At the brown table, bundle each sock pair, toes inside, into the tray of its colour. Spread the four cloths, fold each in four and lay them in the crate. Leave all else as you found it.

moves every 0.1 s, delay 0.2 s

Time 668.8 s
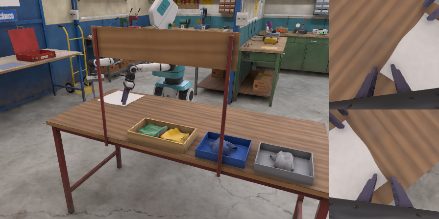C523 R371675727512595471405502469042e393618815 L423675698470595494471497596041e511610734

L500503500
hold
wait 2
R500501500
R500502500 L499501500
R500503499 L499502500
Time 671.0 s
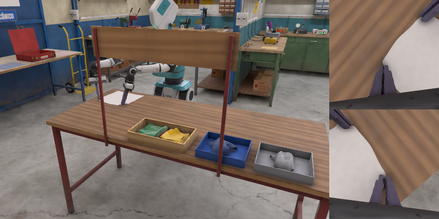C523 R374678727511595471405502469008e393621817 L421678702469595493471498596003e511612735

hold
hold
hold
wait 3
R500501503499499500500 L501500502500502501500
R501495505498497500500 L502495504499504502500
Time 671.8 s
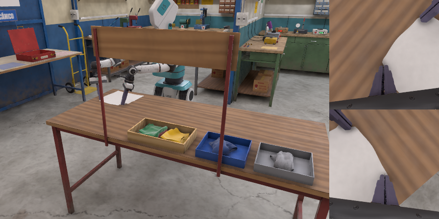C523 R375678727512595471405502469002e393621817 L421678702470595492471498596003e510612735

R502486507496494499500 L503486505498507504500
R504478508494492498500 L504479507498509506500
R505477510492490498500 L505477509498510508500
R506477511491489498500 L506477511497512508500
R506478513491489498500 L507479512497513508500
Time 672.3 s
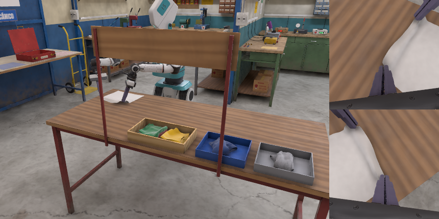C523 R377671731516592465409500460002e390622824 L422671705462592493482499598003e519614730

R507481514492488498500 L507481513497512508500
R507483514492488498500 L507483513497512509500
R507484515491489498500 L508485514497513509500
R507485515491489498500 L509487514497512508500
R507488516491488498500 L509488515497512508500
